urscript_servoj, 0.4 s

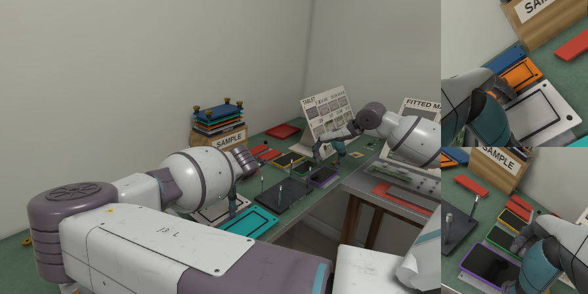R joints 16 56 20 113 55 -74 9, 593 -554 925, -1 0 -100, 100 1 -1, 58, tips 22 19 153, 34 97 154, 9 98 154. L joints 106 22 -101 103 -139 76 -88, 725 -84 881, 1 0 -100, -100 -1 -1, 98, tips 22 1 153, 34 -117 155, 9 -117 154. Torso joints 468. Base. Camera 151 390 1466, 69 -58 -44, -65 -76 -3
servoj([0.2743, 0.9748, 0.3462, 1.9793, 0.9685, -1.2904, 0.1518]) # right
rq_move(131) # right
set_thumb([0.022, 0.019, 0.153]) # right
set_index([0.034, 0.097, 0.154]) # right
set_middle([0.009, 0.098, 0.154]) # right
servoj([1.8484, 0.3861, -1.7571, 1.7896, -2.4289, 1.3309, -1.5439]) # left
rq_move(45) # left
set_thumb([0.022, 0.001, 0.153]) # left
set_index([0.034, -0.117, 0.155]) # left
set_middle([0.009, -0.117, 0.154]) # left
set_torso([0.468])
set_base([0.000, 0.000, 0.0000])

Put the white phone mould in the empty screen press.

servoj([1.8425, 0.3848, -1.7607, 1.7856, -2.4349, 1.3263, -1.5418]) # left
rq_move(3) # left
set_thumb([0.021, 0.012, 0.153]) # left
set_index([0.034, -0.127, 0.155]) # left
set_middle([0.009, -0.127, 0.154]) # left
